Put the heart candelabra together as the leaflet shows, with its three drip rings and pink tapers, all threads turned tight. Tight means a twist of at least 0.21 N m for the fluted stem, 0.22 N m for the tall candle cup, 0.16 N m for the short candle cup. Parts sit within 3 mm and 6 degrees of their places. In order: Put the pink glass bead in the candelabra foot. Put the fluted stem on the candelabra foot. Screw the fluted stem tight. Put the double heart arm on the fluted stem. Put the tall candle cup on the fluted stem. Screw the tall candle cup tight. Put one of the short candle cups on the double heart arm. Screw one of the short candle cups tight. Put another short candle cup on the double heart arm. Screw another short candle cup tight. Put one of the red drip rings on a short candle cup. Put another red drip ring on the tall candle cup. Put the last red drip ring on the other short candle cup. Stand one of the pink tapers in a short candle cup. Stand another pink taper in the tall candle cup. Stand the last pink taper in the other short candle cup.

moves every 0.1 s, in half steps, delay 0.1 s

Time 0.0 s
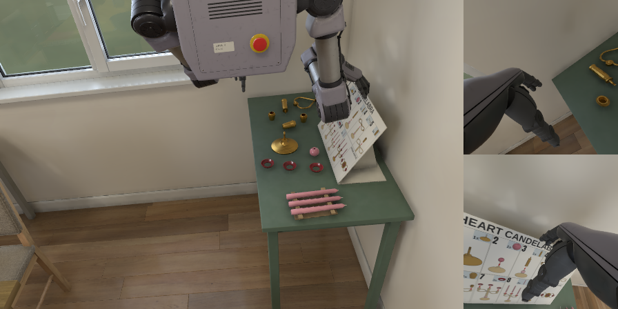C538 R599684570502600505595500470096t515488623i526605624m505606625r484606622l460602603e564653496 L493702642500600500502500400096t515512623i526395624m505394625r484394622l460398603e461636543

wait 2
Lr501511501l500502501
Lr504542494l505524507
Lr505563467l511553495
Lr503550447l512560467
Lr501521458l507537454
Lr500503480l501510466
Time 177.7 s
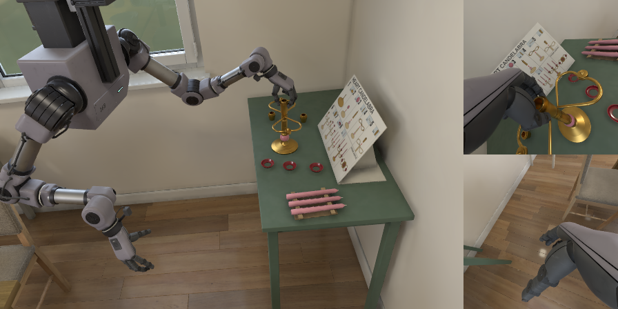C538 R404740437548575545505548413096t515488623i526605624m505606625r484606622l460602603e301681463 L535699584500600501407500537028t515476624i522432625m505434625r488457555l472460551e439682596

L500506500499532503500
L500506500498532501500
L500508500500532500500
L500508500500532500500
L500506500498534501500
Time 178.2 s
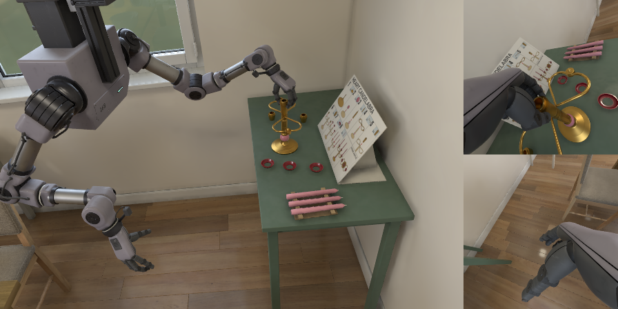C538 R404740437548575545505548413096t515488623i526605624m505606625r484606622l460602603e301681463 L535699584500600501422499562028t515476624i522432625m505434625r488457555l472460551e442678599

L500506500499534503500
L500506500501532502500
L500506500500532500500
L500508500498532501500
L500506500499532503500
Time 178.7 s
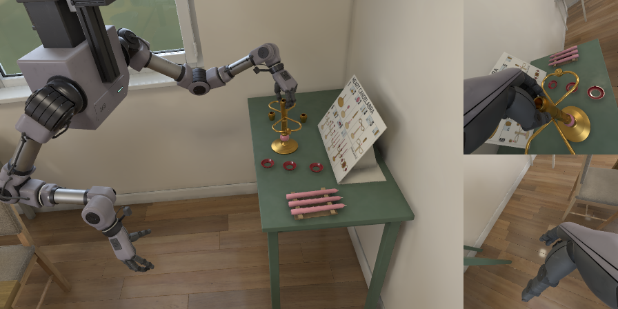C538 R404740437548576545505548413096t515488623i526605624m505606625r484606622l460602603e301681463 L535699584500600501444499583028t515475624i522432625m505434625r488457555l472460551e447673600

L500506500501532502500
L500508500500532500500
L500508500500532500500
L500506500501532502500
L500506500501532502500
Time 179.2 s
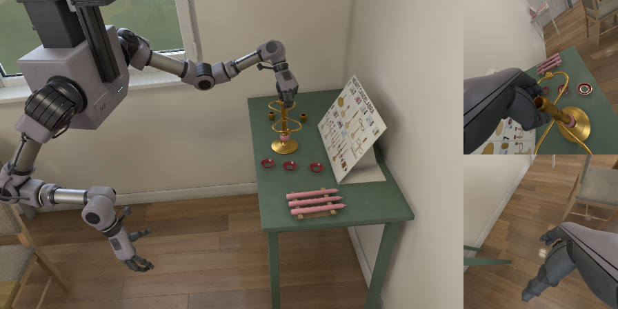C538 R404740437548575545505548413096t515488623i526605624m505606625r484606622l460602603e301681463 L535699584500600500470500596028t516475624i522432625m505434625r488457555l472460551e453666598

L500506500500532500500
L500506500500532500500t501466487l500499500
L500506500501532502500
L500506500501532502500
L500506500501534502500
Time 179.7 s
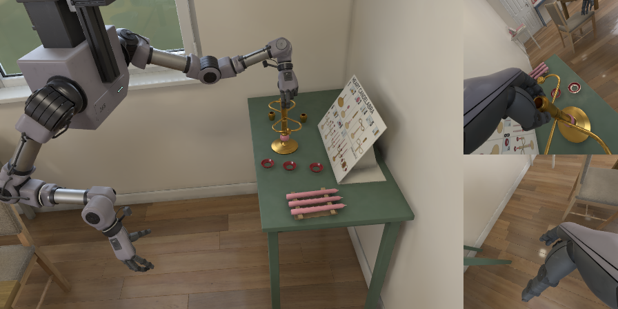C538 R404740437548576545505548413096t515488623i526605624m505606625r484606622l460602603e301681463 L535699584500600500499500600028t515475624i522432625m505433625r488457555l472460551e461656593

L500506500501524502500
hold
L499506498502502499500
hold
hold
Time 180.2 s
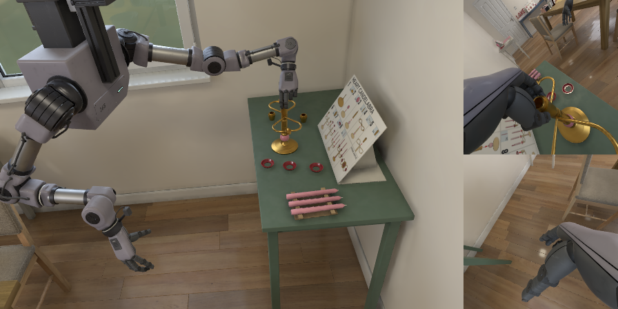C538 R404740437548576545505548413096t515488623i526605624m505606625r484606622l460602603e301681463 L535699584499600500516500599028t515475624i522432625m505433625r488457555l472459551e466647589

L500500500500500500500
hold
hold
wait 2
L500500500
hold
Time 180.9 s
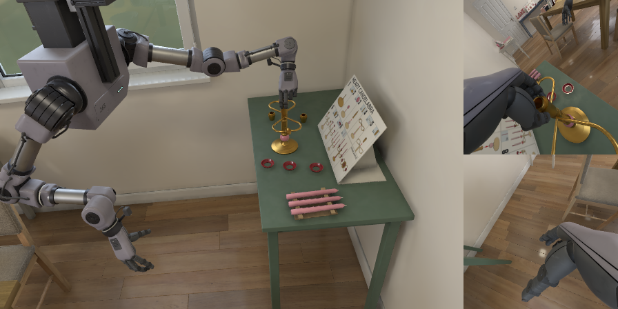C538 R404740437548576545505548413096t515488623i526605624m505606625r484606622l460602603e301681463 L535699584500600500516500599028t514475624i522432625m505433625r488457555l472459551e465647590

hold
hold
L502504499t502479494i499511497m500510497
L502506499501498502500t500496500i500502500m500502500
L502506499501496502500t500501500i500499500m500499500
L500506500502494499500
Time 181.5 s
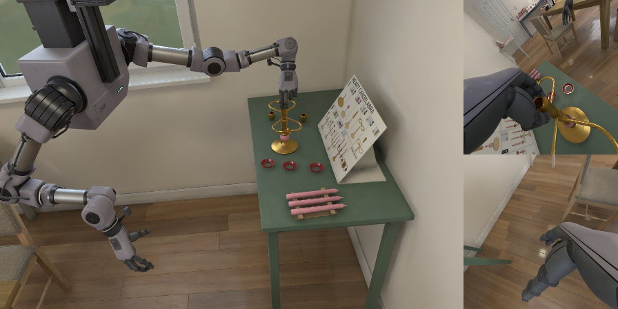C538 R404740437548576545505548413096t515488623i526605624m505606625r484606622l460602603e301681463 L535699584499600500515500599029t514476624i522431625m505433625r488457555l472459551e466647589

L500504500502488499500i500499500m500499500
L498502501500476500500t500500499m500499500
L500502500500454500500t500503500i500496500m500496500
L498502501500432500500t501506500i501494500m500494500r500502504l500502503
L497502499500418500500t501505501r500501505l500501504
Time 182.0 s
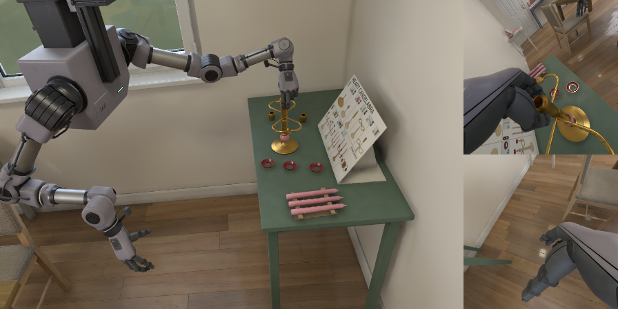C538 R404740437548575545505548413096t515488623i526605624m505606625r484606622l460602603e301681463 L536700584500600501495499600034t514478623i523428625m505430625r488457555l472459551e460658593

L499502498499408498500t501502501i500498500r500501505l500501504
L499500498499406498500i500501500r500501506l500501505
L500500500499404498500t500499500r500501505
L502500499499404498500t500499500r500501504l500501503
L502502499502404499500l500501502
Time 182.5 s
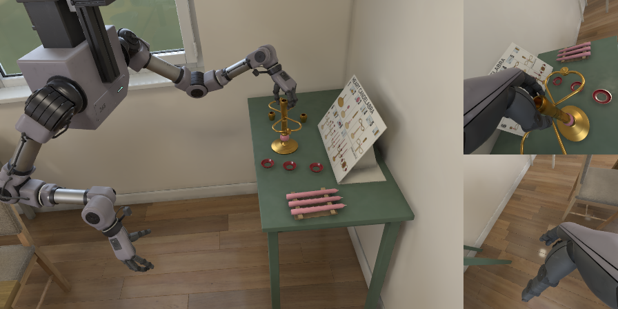C538 R404740437548576545505548413096t515488623i526605624m505606625r484606622l460602603e301681463 L535700584499600501422499563043t515482625i523425625m505425626r489459564l473462558e442677599

L500502500502404499500
L499500498502402499500
L500500500503402501500
L502500499503404501500
L502500496503430501500
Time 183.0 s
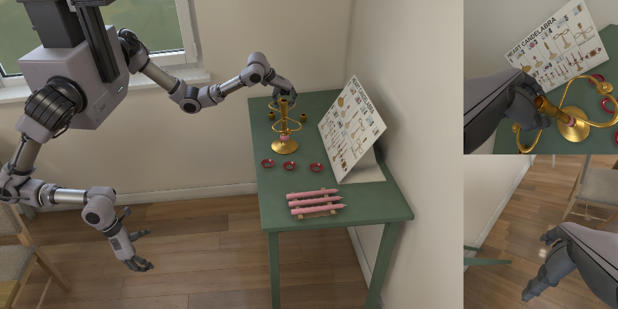C538 R404740437548576545505548413096t515488623i526605624m505606625r484606622l460602603e301681463 L535700584499600499402499478042t515481625i523425625m505425626r489460566l473463560e438685582

L501500497503466501500
hold
hold
Lm500501500
L500498500t500496500i500504500m500504500
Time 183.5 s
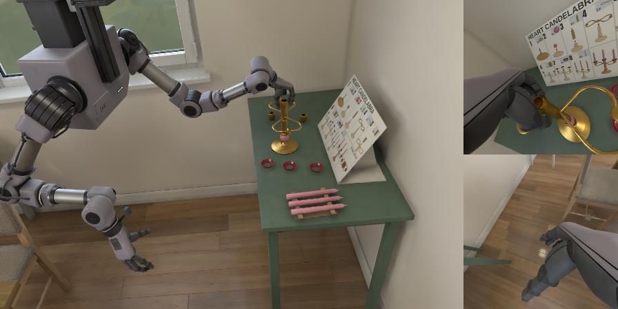C538 R404740437548576545505548413096t515488623i526605624m505606625r484606622l460602603e301681463 L535700584500600500415500448042t515481625i523425625m505425626r489460566l473463560e440684574

L500494500500504500500t500495500i500505500m500505500
L500492500500506500500t500495500i500505500m500505500
Lt500495500i500505500m500506500
L500498500500506500500t500501500i500505500m500506500
L500502500500508500500t500492498i500503499m500504498
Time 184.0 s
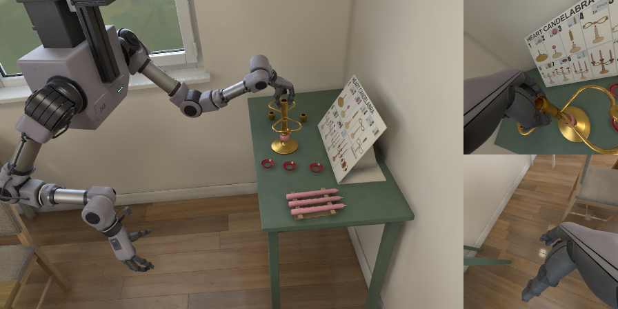C538 R404740437548576545505548413096t515488623i526605624m505606625r484606622l460602603e301681463 L535699584500600500413500450032t515477625i523430625m505431626r489460566l473463560e440684575

L500506500500512500500t502478494i499509498m500509496r500500498l500500498
L499508498500516500500t503465487i499515495m500514493r500500497
L499508498500522500500t504463486i499517495m500516494l500500497
L500508500500528500500i499518495m500516494r500500497
L500508500500532500500t504464486r500500497l500500498
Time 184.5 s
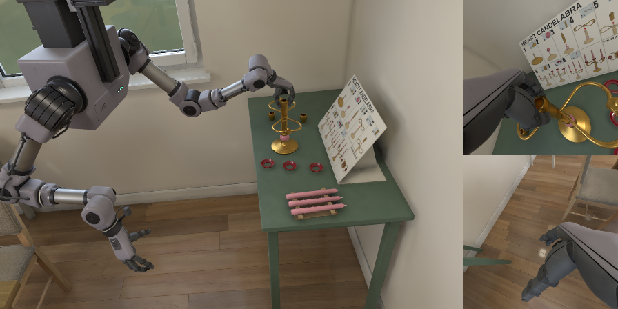C538 R404740437548576545505548413096t515488623i526605624m505606625r484606622l460602603e301681463 L535699584500600501407500462028t515475624i522432625m505433625r489460563l473463557e439685577

L500508500498532501500l500500498
L500508500499532503500i499517494r500499497l500500498
L499506498500532500500
L499506498500532500500r500499497l500499498
L500508500498532501500
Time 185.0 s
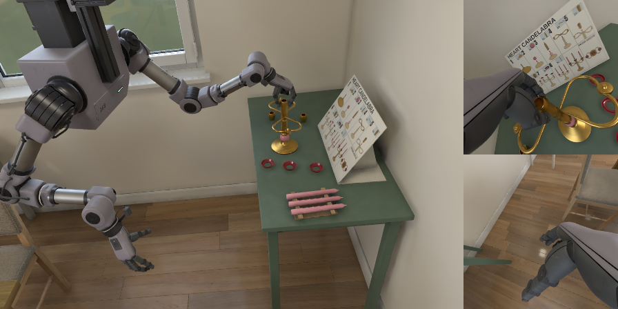C538 R404740437548575545505548413096t515488623i526605624m505606625r484606622l460602603e301681463 L535699584500600501400500490028t514476624i522432625m505433625r488459559l473463554e438685585

L500508500498532501500
L500508500500534500500r500499499l500499498
L500506500500532500500
L500506500498532501500
L500508500498532501500
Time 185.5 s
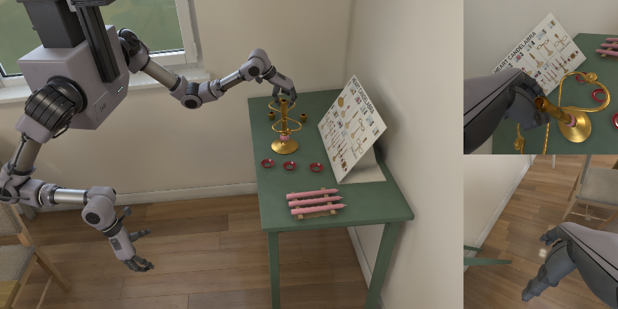C538 R404740437548575545505548413096t515488623i526605624m505606625r484606622l460602603e301681463 L535699584500600501402500520028t515476624i522432625m505433625r488458556l473461552e438684592

L500508500498532501500l500499499
L500506500500532500500
L500506500500532500500
L500506500498534501500
L500506500499534503500
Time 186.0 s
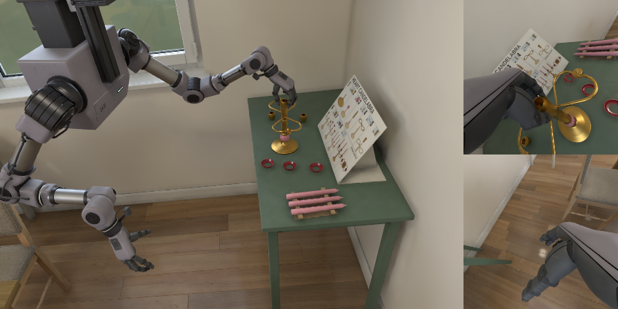C538 R404740437548575545505548413096t515488623i526605624m505606625r484606622l460602603e301681463 L535699584500600501412500547028t515476624i522432625m505433625r488458556l472460550e440680598

L500508500501532502500
L499508498500530500500
L499506498498532501500
L500506500498534501500
L500508500500532500500
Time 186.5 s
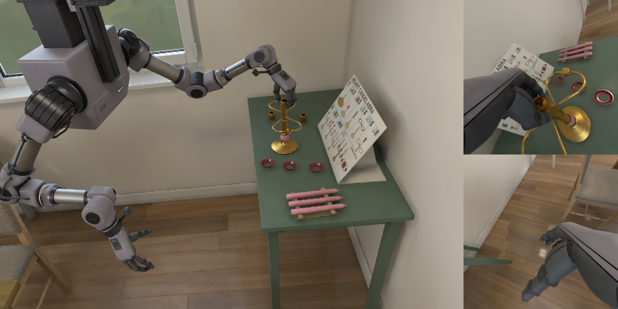C538 R404740437548575545505548413096t515488623i526605624m505606625r484606622l460602603e301681463 L535699584500600501430499571028t515476624i522432625m505433625r488458556l472460550e444676600

L500506500500532500500
L500506500498532501500
L500508500499532503500
L499506498501532502500
L499506498500534500500
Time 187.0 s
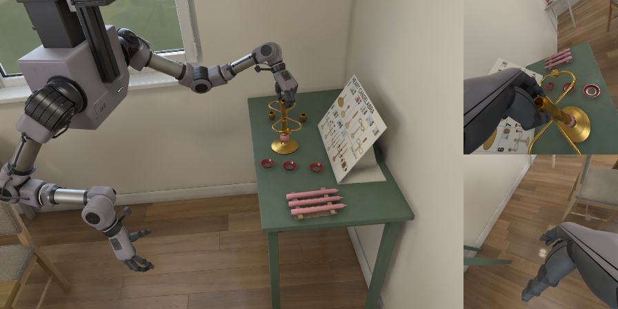C538 R404740437548575545505548413096t515488623i526605624m505606625r484606622l460602603e301681463 L535699584500600500453500588028t515475624i522432625m505433625r488458556l472460550e449670600

L499508498500534500500
L500508500500532500500
L499506498499532503500
L499506498499532503500
L499508498500532500500
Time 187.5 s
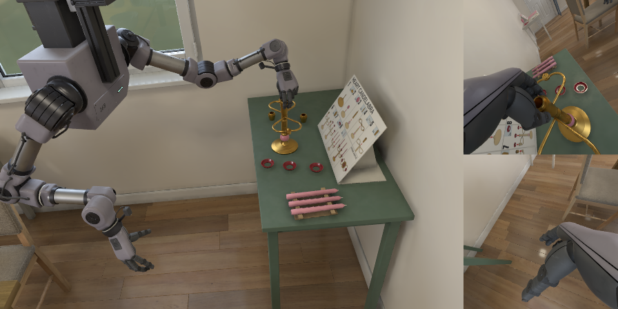C538 R404740437548576545505548413096t515488623i526605624m505606625r484606622l460602603e301681463 L535699584500600500481500598028t515475624i522432625m505433625r488458556l472460550e456663596

L499506498500532500500
L499506498501534502500
L499508498501532502500
L499508498500524500500
hold
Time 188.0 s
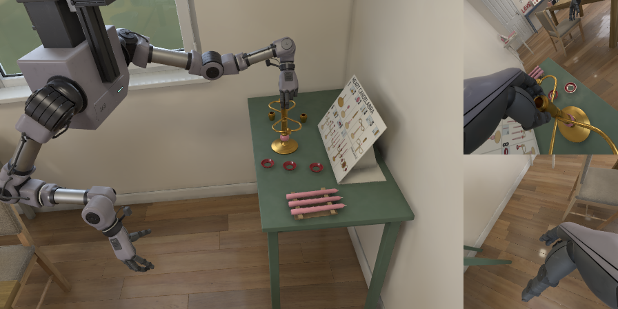C538 R404740437548575545505548413096t515488623i526605624m505606625r484606622l460602603e301681463 L535699584500600500511500599028t516475624i522432625m505433625r488458556l472460550e464650590

hold
L499500498500500500500
hold
L500502500
hold
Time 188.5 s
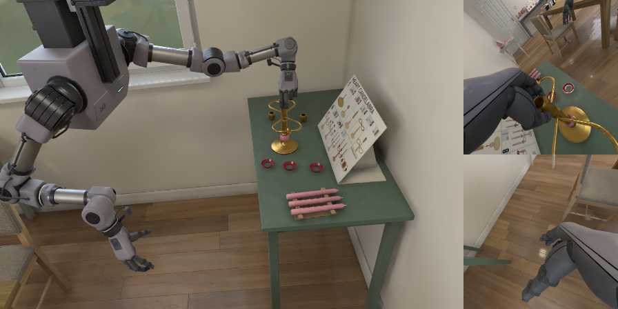C538 R404740437548576545505548413096t515488623i526605624m505606625r484606622l460602603e301681463 L535699584500600500515500599028t515475624i522432625m505433625r488458556l472460550e465648590

hold
L500500500
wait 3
L499504498t502476492i499512497m500510496
L499508498501498502500t500494499i500503499m500503499
Lt500501500i500499500m500499500
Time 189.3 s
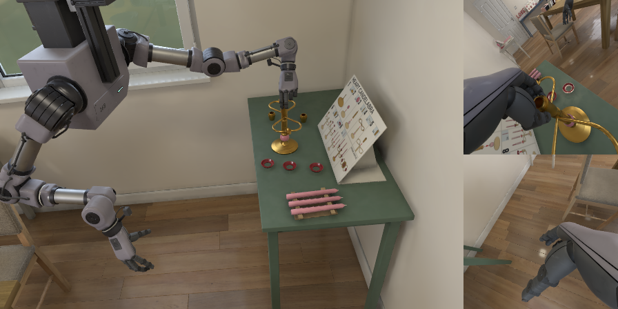C538 R404740437548576545505548413096t515488623i526605624m505606625r484606622l460602603e301681463 L535699584500600500515500599028t515475624i522431625m505433625r488458556l472460550e465648590

L499506498500496500500
L497506499500488500500i500499500m500499500
L498504501500476500500t500500499i500499500m500499500
L499502503500452500500t501502500i500496500m500496500
L500502500500432500500t501506500i501494500m500493500r500501504l500501503
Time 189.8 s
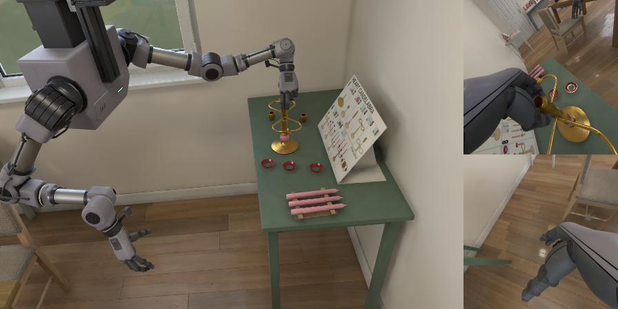C538 R404740437548576545505548413096t515488623i526605624m505606625r484606622l460602603e301681463 L536700584500600500501500600034t515478624i523429625m505431625r488458556l472460550e462653592

L497502499500418500500t500505500m500494500r500501505l500501504
L499500498500410500500t500502500m500497500r500501505l500501505
L499500498499406498500i500500501r500501505l500501505
L499500498501402497500t500499500i500501500m500501500r500501505l500501504
L499502498501404497500i500502500l500501503
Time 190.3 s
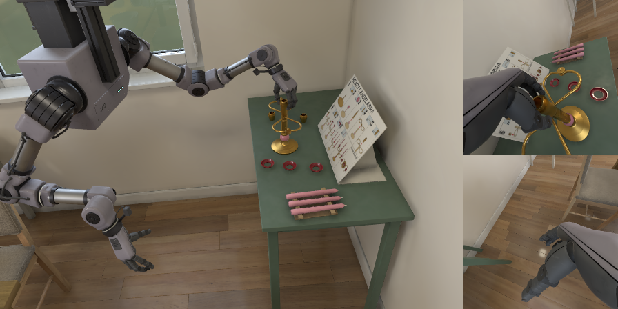C538 R404740437548576545505548413096t515488623i526605624m505606625r484606622l460602603e301681463 L535700584499600501429499570044t516482624i523424625m505424625r489459563l473462557e445675600

L502502499499402498500
L502500499500404500500l500500501
L502500499502404499500l500500501
L502502499503404501500
L500502500503402501500
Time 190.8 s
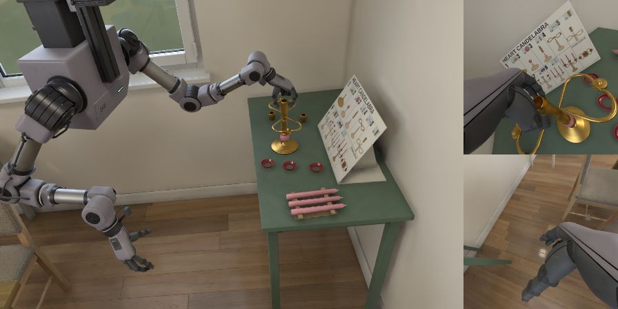C538 R404740437548576545505548413096t515488623i526605624m505606625r484606622l460602603e301681463 L535700584500600499401500488042t515482624i523425625m505425625r489460566l473462559e437685587

L500500500503428501500
L501500497503466501500
hold
L500500500
hold
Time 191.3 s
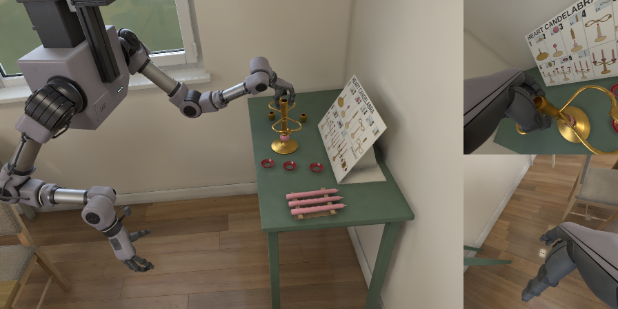C538 R404740437548576545505548413096t515488623i526605624m505606625r484606622l460602603e301681463 L535700584500600500414500448042t515482624i523425625m505425625r489460566l473462560e439684574

L500496500501502502500t500497500i500503500m500503500
L500492500501504502500t500496500i500504500m500505500
L500490500500504500500i500504500
L500494500500504500500t499496500i500504500m500505500
L498500501500506500500i500504500m500505500
L500502500500508500500t500497500i500504500m500499500
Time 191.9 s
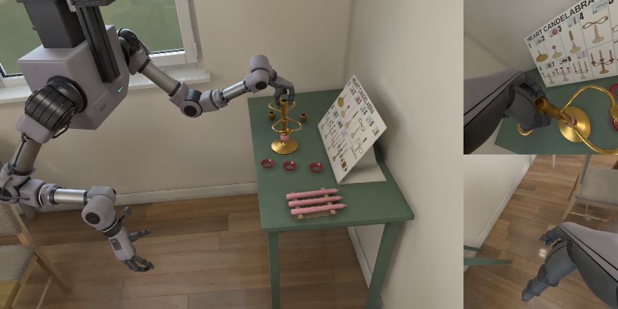C538 R404740437548576545505548413096t515488623i526605624m505606625r484606622l460602603e301681463 L535699584499600501413500451033t515478624i523430625m505430625r489460566l473462560e440684575

L500504500500512500500t501492498i500503499m500504498l500500499
L498508501500516500500t502478494i499509497m500510496r500500497l500500498
L498508501500522500500t502469490i499514496m500515495l500500497
L498506501500528500500t502468488i499516495m500515494r500500497
L498506501500530500500t503467487i499516495m500516494r500500497l500500498
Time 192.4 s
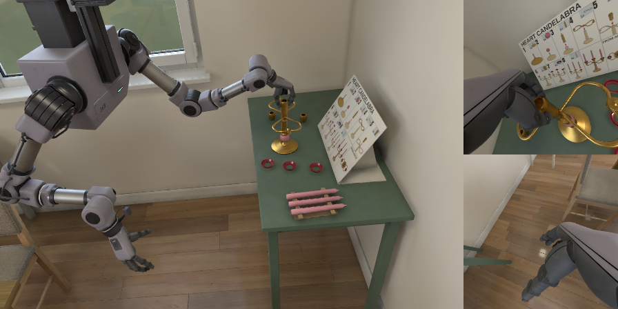C538 R404740437548576545505548413096t515488623i526605624m505606625r484606622l460602603e301681463 L535699584500600501407500463029t516476624i522432625m505432624r489460563l473462558e439685577

L498508501500532500500l500500498
L499508503499532503500t503467488r500500497l500500498
L499508503499532503500r500499497l500500498
L498506501500532500500
L498508501500532500500m500515494r500499498l500499498
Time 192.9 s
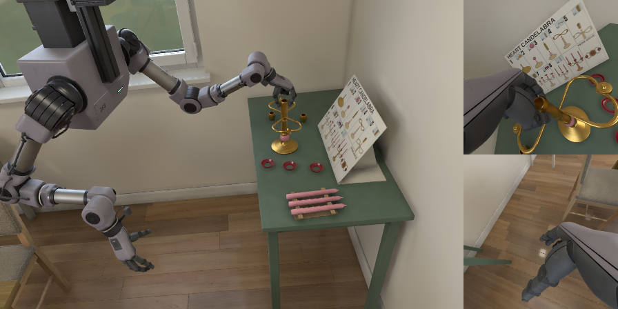C538 R404740437548575545505548413096t515488623i526605624m505606625r484606622l460602603e301681463 L535699584499600501400499491028t516476624i522433625m505433624r488459559l473462554e438685584

L499508503498532501500
L499506503498532501500r500499498l500499498
L498506501500534500500
L498508501500534500500
L499508503498532501500r500499499l500499499
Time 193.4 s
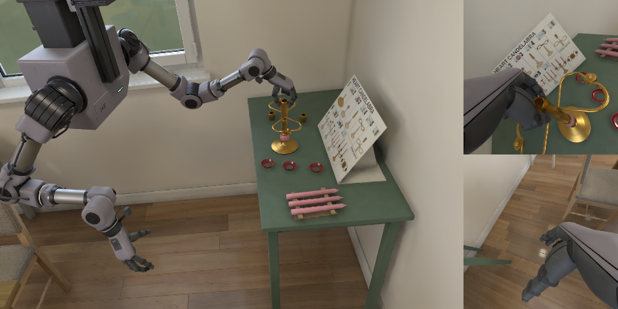C538 R404740437548575545505548413096t515488623i526605624m505606625r484606622l460602603e301681463 L535699584500600501402500520028t516476624i522433625m505433624r488458556l473461552e438684592

L499506503499532503500
L501506502501532502500
L501508502500532500500
L499506503498532501500
L499506503498532501500
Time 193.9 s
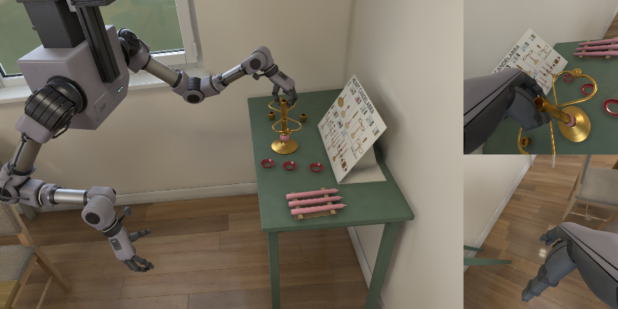C538 R404740437548576545505548413096t515488623i526605624m505606625r484606622l460602603e301681463 L535699584500600501412499548028t516476624i522433624m505433624r488457555l472460551e440680597

L501506502500532500500
L501506502500532500500t501466487
L500506500500532500500
L501506502498532501500
L501506502498532501500
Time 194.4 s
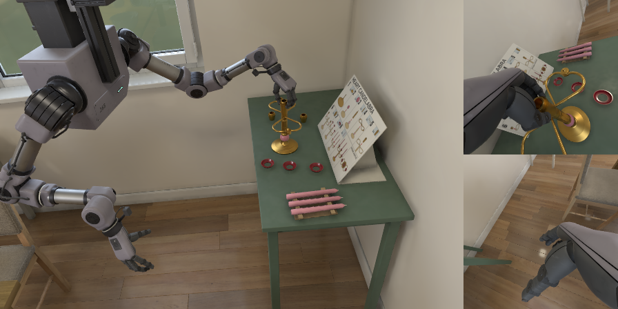C538 R404740437548575545505548413096t515488623i526605624m505606625r484606622l460602603e301681463 L535699584500600501430499571028t515476624i522433624m505433624r488457555l472460551e444676600

L501506502501532502500
L501506502501532502500
L501506502500532500500
L501506502500532500500
L501506502500532500500
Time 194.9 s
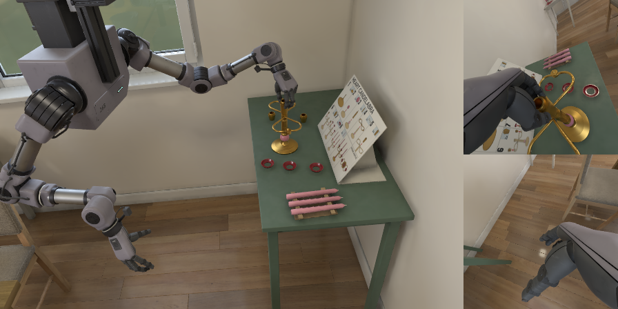C538 R404740437548576545505548413096t515488623i526605624m505606625r484606622l460602603e301681463 L535699584500600501454499589028t515476624i522433624m505433624r488457555l472460551e449670600

L503506501500532500500
L503506501501532502500
L503506501501532502500
L503506501500534500500
L500504500500534500500
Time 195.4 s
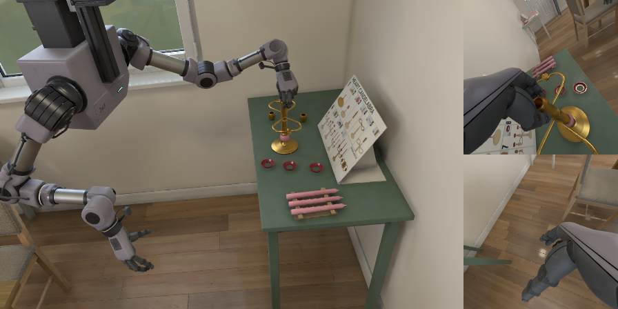C538 R404740437548576545505548413096t515488623i526605624m505606625r484606622l460602603e301681463 L535699584500600501481499598028t515475624i522432624m505432624r488457555l472460551e456663596

L502504499500532500500
L503506501501530502500
L503504501501532502500
L502504499500524500500
L502504499500512500500
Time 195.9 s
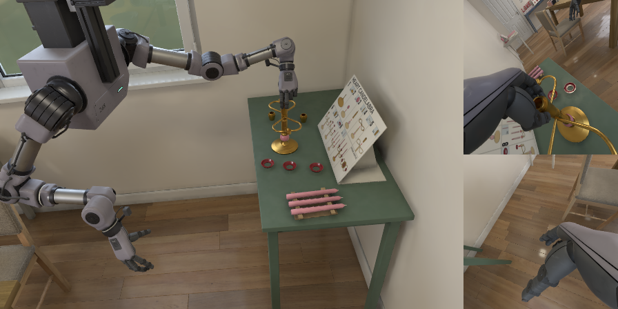C538 R404740437548576545505548413096t515488623i526605624m505606625r484606622l460602603e301681463 L535699584499600501511499599028t515475624i522432625m505432624r488457555l472460551e464650590

hold
hold
L500500500
hold
hold
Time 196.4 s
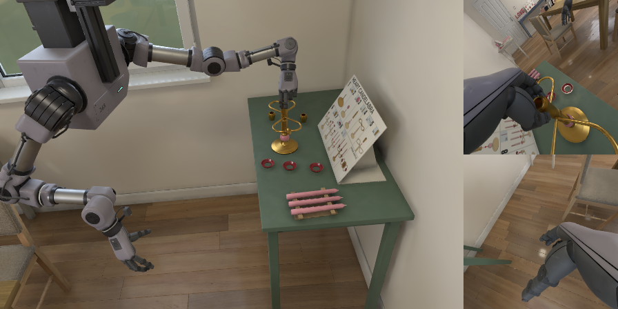C538 R404740437548576545505548413096t515488623i526605624m505606625r484606622l460602603e301681463 L535699584499600501516500599028t515475624i522432625m505432625r488457555l472460551e466647589

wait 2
L500500500
hold
Lt504467487
hold
Lt503478493i499510497m500511496
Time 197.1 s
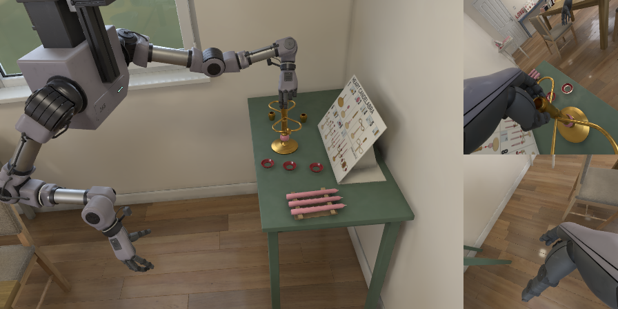C538 R404740437548576545505548413096t515488623i526605624m505606625r484606622l460602603e301681463 L535699584499600501516500599028t514475623i522432625m505432625r488457555l472460551e465648590

L502504499500498500500t500495499i500502499m500503499
L503506498t500501500i500499500m500499500
L502504499500496500500
L502504499500492500500
L500502500500486500500t499500500i500499500m500499500
L500502500502472499500t499503500i500496500m500496500
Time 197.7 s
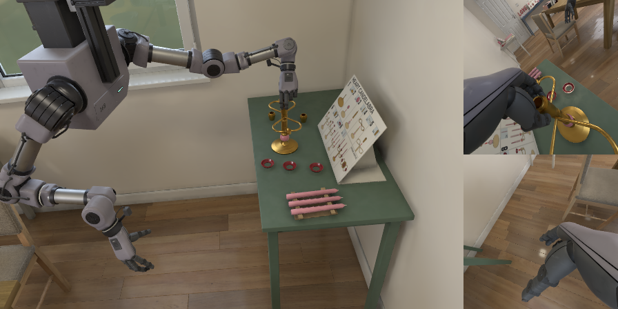C538 R404740437548576545505548413096t515488623i526605624m505606625r484606622l460602603e301681463 L535700584499600501511500599033t514478624i523430625m505430625r488457555l472460551e465649590

L500502500502448499500t500505500i501494500m500495500r500502504l500501503
L499502498500430500500t501504500i501494500r500503506l500501504
L497500499499418498500t501501500i500498500r500502508l500501504
L500500500499408498500i500501501l500501505
L500502500499402498500t500499501r500500504l500501504
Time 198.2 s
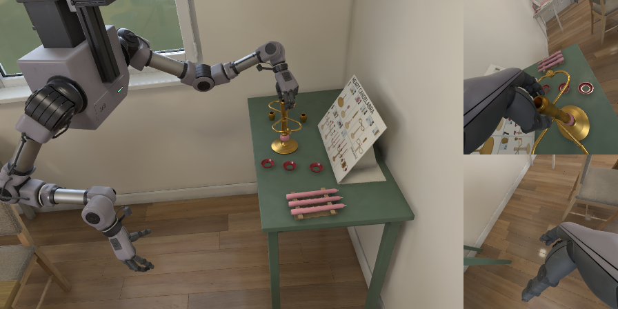C538 R404740437548576545505548413096t515488623i526605624m505606625r484606622l460602603e301681463 L535700584499600502455498589042t515482624i523424625m505425625r489460562l473461555e452668598

L500502500499402498500l500501503
L499500498499404498500r500500502l500500502
L501500497501404497500l500500501
L502500499502404499500
L500502500502402499500
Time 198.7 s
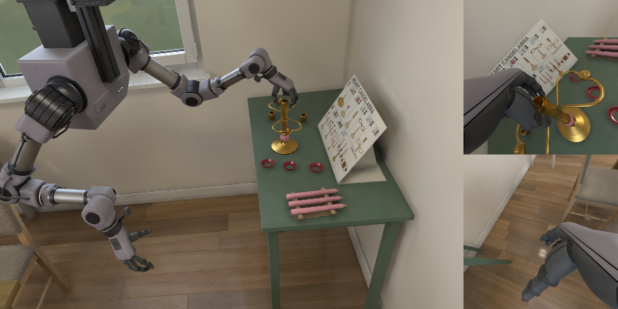C538 R404740437548576545505548413096t515488623i526605624m505606625r484606622l460602603e301681463 L535700584500600500402500520041t515481625i523425626m505425625r489460566l473462559e438683594

L500502500503402501500
L500502500503404501500
L502498499503436501500
L501498497503472501500
L500500500
